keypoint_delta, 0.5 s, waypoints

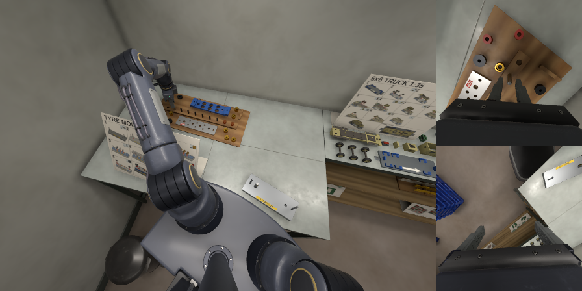R 558 416 -13, 0 100 0, -62 0 78, 110. L -257 724 660, 0 100 -1, -18 1 98, 27. Base. Head 35 61. Camera 1574, 0 88 48, 100 0 0

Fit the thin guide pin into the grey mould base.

R500500500 L500512499500499502500499502 B500500500 E499499
